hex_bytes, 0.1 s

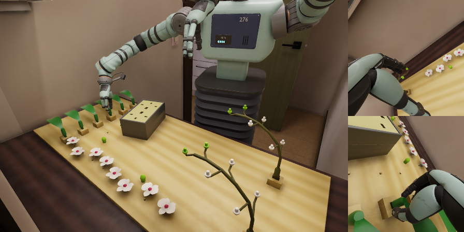R -315 407 805, 5 100 -4, -5 -3 -100, 13, tips 13 21 104, 13 56 105, 5 37 62. L 50 97 526, 0 100 0, 41 0 91, 81, tips 13 10 103, 18 -89 104, 3 -89 105. Base. Camera 474, -1 49 87, 100 3 0

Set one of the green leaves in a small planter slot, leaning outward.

80180781E800800800C77800800800800800800800800800800800800800800800000800800800800800800800800800800800800
